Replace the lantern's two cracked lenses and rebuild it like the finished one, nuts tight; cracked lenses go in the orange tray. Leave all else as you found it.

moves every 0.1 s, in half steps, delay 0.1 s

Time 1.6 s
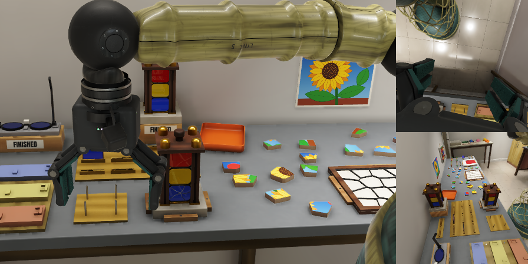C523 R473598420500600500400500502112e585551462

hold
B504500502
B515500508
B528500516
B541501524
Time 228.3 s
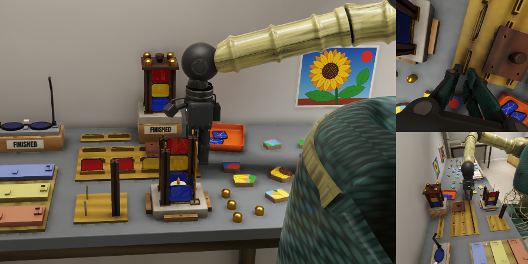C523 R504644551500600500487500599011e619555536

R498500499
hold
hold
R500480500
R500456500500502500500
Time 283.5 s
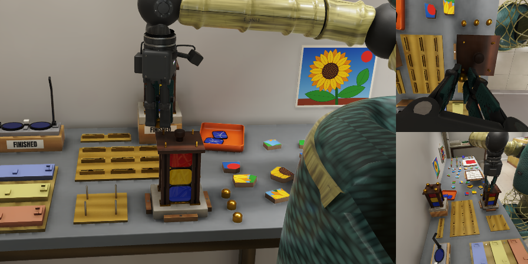C523 R484607520500600500487500401017e602563536

hold
hold
R504502500
R510504498
R513504497
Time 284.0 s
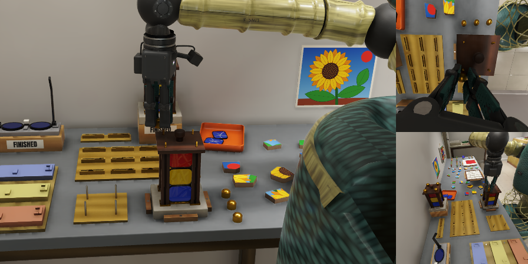C523 R484607520500600500487500401017e602563536

R508504497
R503506499
R500508500
R500508500
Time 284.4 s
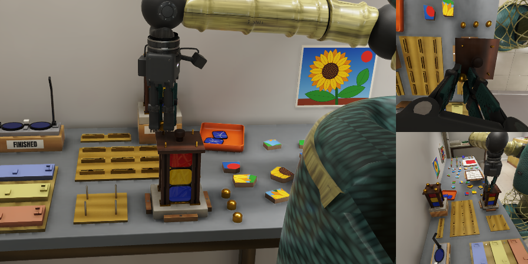C523 R485608519500600500487500401017e603563537

R500508500
R500510500
R500508500
R501508498
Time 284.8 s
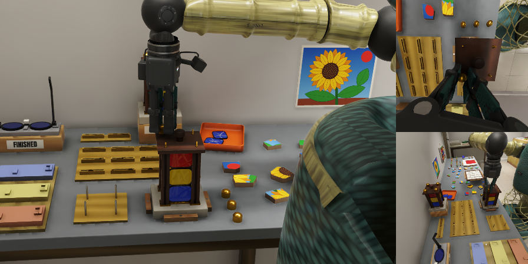C523 R486610519500600500487500401017e604564537

R501506498
hold
hold
R499506497500544500500
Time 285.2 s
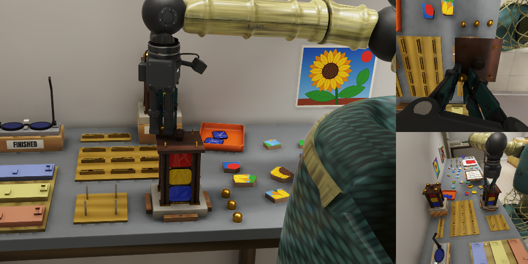C523 R486611520500600500487500401017e604565537

R499506497500588500500e504484496
R499506497500604500500
R499506497498604499500
R499506497498604499500
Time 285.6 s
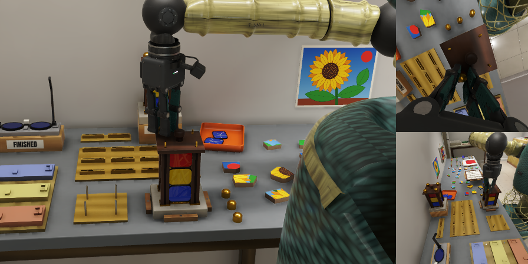C523 R486611519500600500439500420017e604561536

R499506497500608500500
R499506497500608500500
R499506497498606499500
R499506497498606499500
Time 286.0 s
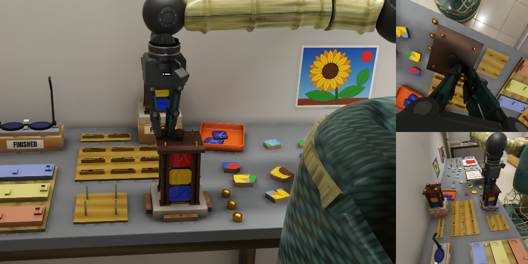C523 R486611519499600500401500487017e605553533

R499506497499608497500
R499506497499606497500
R499506497501606498500
R499506497500606500500
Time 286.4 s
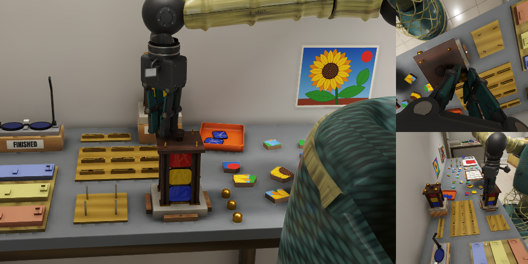C523 R485611519500600500421500561017e605544529

R499506497500606500500
R499506497500606500500
R499506497501608498500
R499506497499608497500
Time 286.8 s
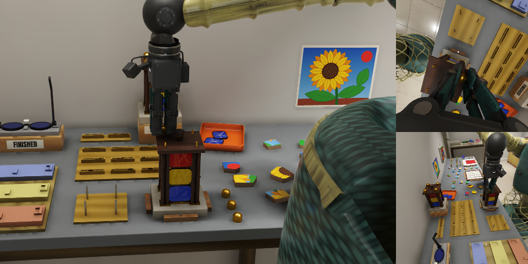C523 R485611519499600500488500599017e604534524

R501506498501606498500
R501506498500606500500
R501506498500608500500
R501506498501606498500
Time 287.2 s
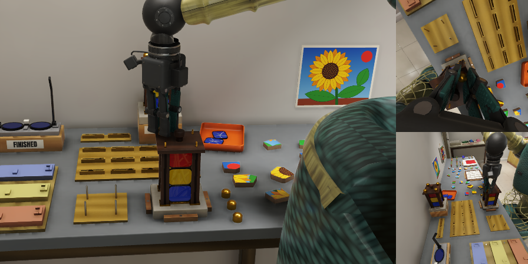C523 R485611519499600500562501578017e602524517

R501506498499606497500
R501506498499606497500
R501504498501606498500
R501504498501606498500
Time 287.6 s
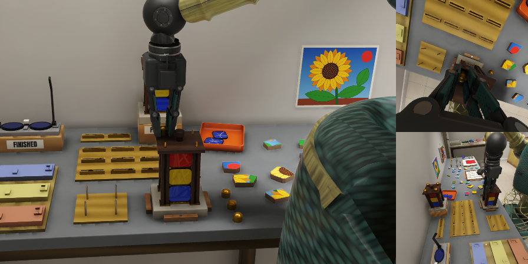C523 R485611519499600499599501511017e598513507

R501504498501606498500
R501504498501608498500e458452428
R500504500499608497500
R500504500499606497500
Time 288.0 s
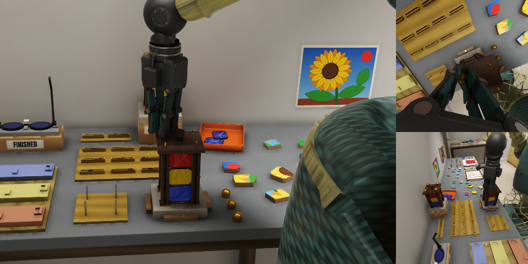C523 R485611519499600500577501436017e591503494

R500504500501606498500
R502504501501604498500e447466418
R502502501501598498500e454474430
R500502500502564496500
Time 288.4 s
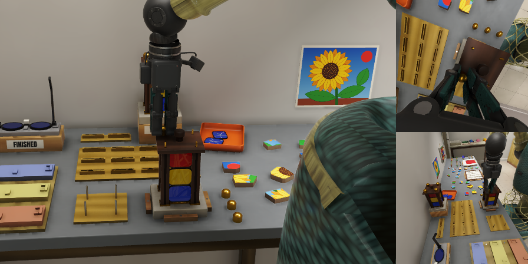C523 R485611519499600499510499400017e582495479

R502502501501524498510e488498488
R502502501501504498508
hold
hold
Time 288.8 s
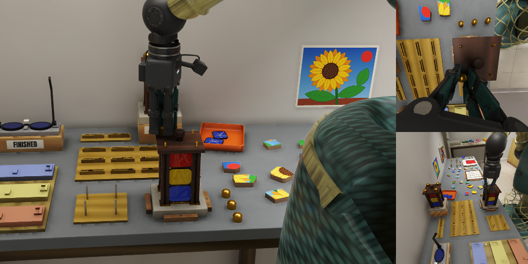C523 R485611519500600500481500402017e579494474

hold
hold
R500502500
hold
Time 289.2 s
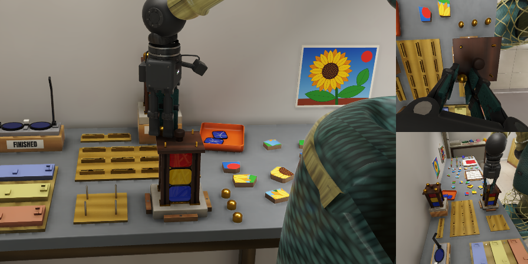C523 R485612519500600500481500402025e579494474

hold
hold
R500478500500484500500e534506535
R500460500500464500500e563518571
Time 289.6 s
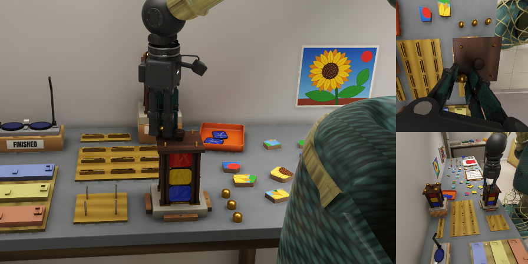C523 R485611519501600500483500402025e578494474

R503470504499438502500e567530586
R501492503499418502500e550538580
R496500500500404500500
R498500499500398500500
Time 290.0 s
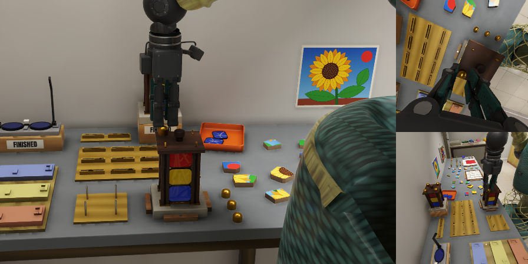C523 R485606519500600500533500406025e591500490

R501500498500394500500
R501502498500394500500
R498502499500394500500
R498500499498394499500
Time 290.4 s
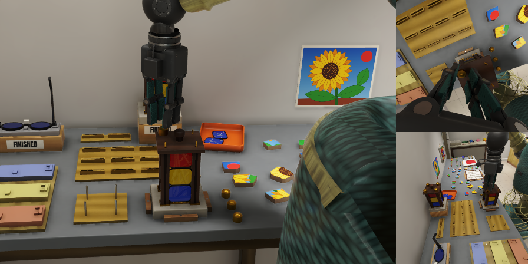C523 R485606519500600500591500458025e598510504

R500500500498394499500
R498500499500394500500
R498500499500400500500
R501500498500406500500e508530524
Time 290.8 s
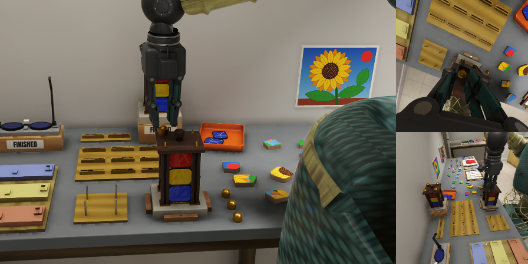C523 R485606519500600500593500535025e602522515

R501502498499406502500
R499500497499402502500e507536526
R500500500500396500500
R498500499500394500500
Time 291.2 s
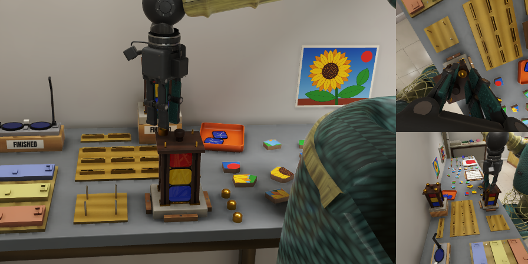C523 R485606519500600500546500589025e604529521

R498500499500394500500
R500500500500392500500
R500500500500392500500
R499502497500392500500
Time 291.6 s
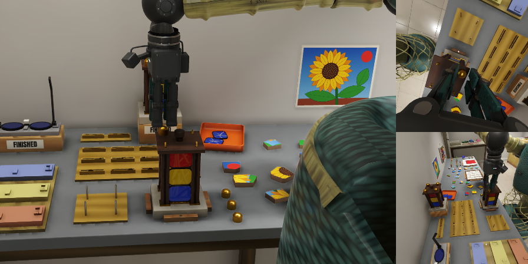C523 R485606519500600500468500595025e605540527

R498502499500394500500
R498500499500392500500
R500500500500394500500
R501500498500394500500
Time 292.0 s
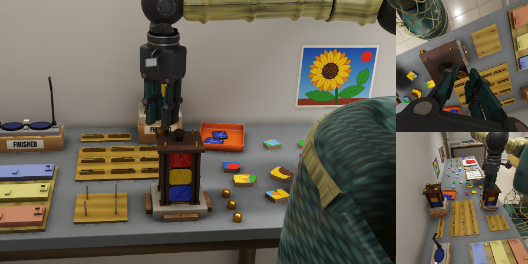C523 R485606519500600500409500542025e605549532

R501500498500392500500
R500500500500394500500
R498500499500394500500
R498500499500396500500
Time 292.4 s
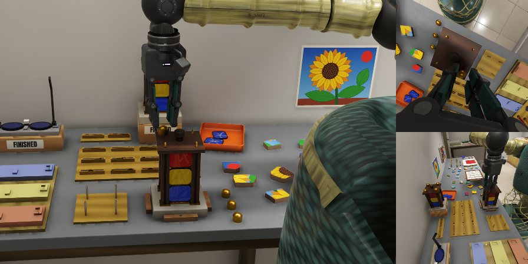C523 R485606519500600500407500464025e604558535

R500500500500398500500
R500500500500400500500
R500504500502404501500e494534508
R499516497502426501500
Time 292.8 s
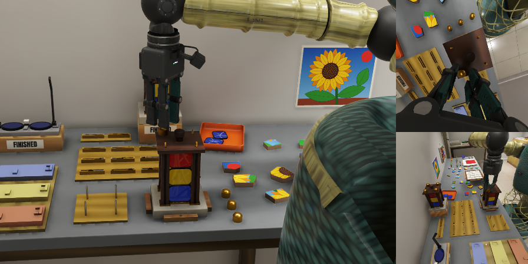C523 R485606519500600500458500409025e603564537

R499528497500452500500
R501524498500478500500
R500516500500494500500
hold
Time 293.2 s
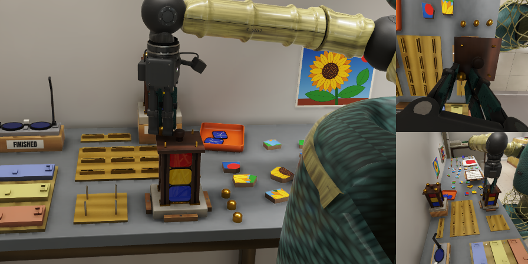C523 R485611519500600500487500401025e603570538

hold
hold
R500500500
R502502501500500500483
hold
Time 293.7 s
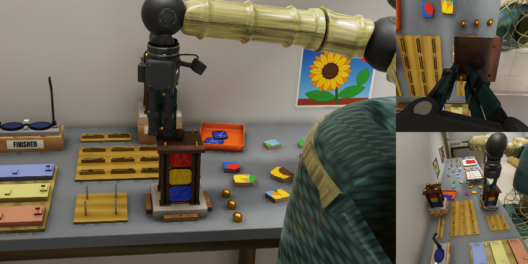C523 R485611519500600500487500401025e603571538

hold
hold
R500498500500508500500
R500498500500544500500
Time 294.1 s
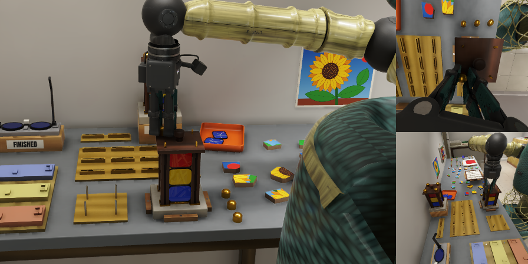C523 R486612519500600500487500401017e603571538

R498498499500584500500
R498498499500602500500
R498498499500604500500e503476495
R500498500500606500500
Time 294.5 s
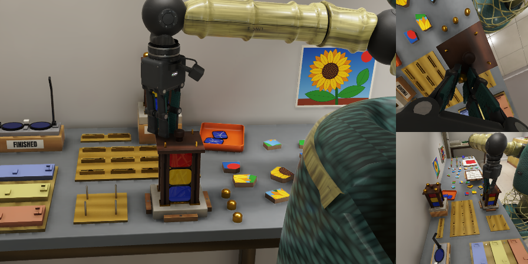C523 R485612519500600500432500427017e603566537

R500498500500604500500
R500498500498606499500
R501498498498606499500
R501498498500606500500
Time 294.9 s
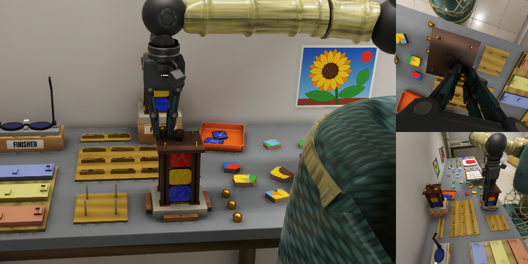C523 R485612519500600500400500497017e604560536

R499498497501604498500
R499498497501606498500
R501498498500604500500e500466487
R501498498500604500500
